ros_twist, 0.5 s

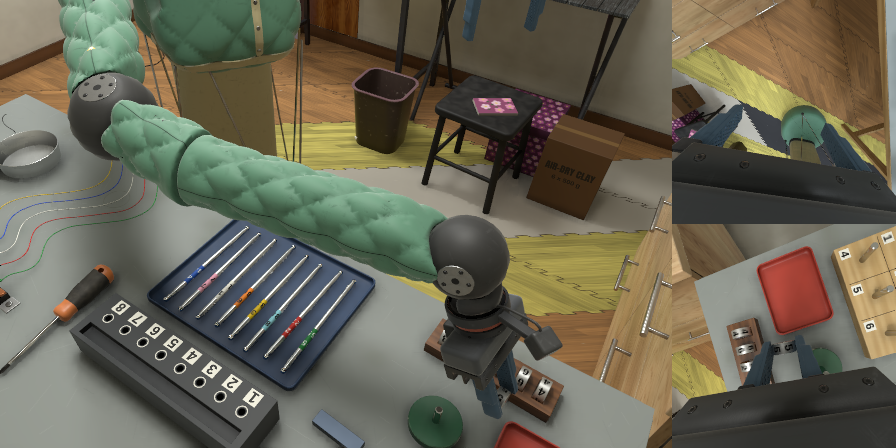R 1073 124 70, 37 21 -91, 50 -87 0, 31. L 586 375 291, 0 0 -100, 0 -100 0, 110. Camera 1296 -182 669, -67 26 -70, 34 94 2

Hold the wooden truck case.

right_twist: {linear: {x: -0.112, y: 0.056, z: 0.020}, angular: {x: -0.27, y: 0.45, z: 0.10}}
right_gripper: {position: 0.022}
left_twist: {linear: {x: 0.000, y: 0.000, z: 0.000}, angular: {x: 0.00, y: 0.00, z: 0.00}}
left_gripper: {position: 0.110}
